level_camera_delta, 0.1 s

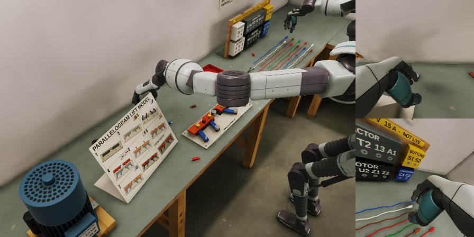R 837 932 2048, 0 100 0, -17 0 99, 38, tips 21 28 154, 34 87 154, 9 87 154. L -165 961 1187, 2 100 1, 100 -2 3, 39, tips 22 -28 154, 34 -88 155, 9 -88 155. Base. Camera 1085, 0 67 74, 100 0 0

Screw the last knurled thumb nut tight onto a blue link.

R500500500500500500500t500500500i500500500m500501500 L450504495498464502501t500501500i500500500m500500500 B500500500
